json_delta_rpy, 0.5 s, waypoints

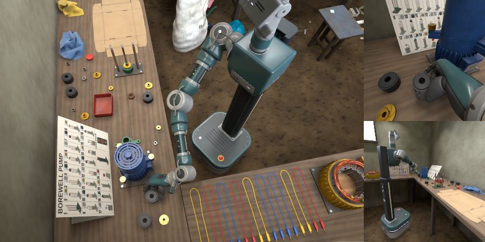R 703 78 836, 56 22 -80, 36 -93 0, 35, tips 15 13 125, 15 81 125, 6 44 65, -10 41 58, -21 40 52. Base. Camera 751 286 2036, -31 -30 -90, -74 68 3

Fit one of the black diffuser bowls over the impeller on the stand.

{"arm": {"position": {"x": -3.0, "y": 16.5, "z": 78.4}, "rotation": {"roll": 0.0, "pitch": -0.1, "yaw": 0.3}, "grip": 0.20, "thumb": {"thumb_x": 1.3, "thumb_y": 21.7, "thumb_z": -3.2}, "index": {"index_x": 1.7, "index_y": -20.9, "index_z": -3.0}, "middle": {"middle_x": 0.0, "middle_y": 1.0, "middle_z": -2.5}, "ring": {"ring_x": -0.6, "ring_y": 2.5, "ring_z": -2.0}, "little": {"little_x": 0.3, "little_y": 0.2, "little_z": -0.7}}, "base": {"forward": 0.0, "left": -0.1, "turn_left": 0.0}}
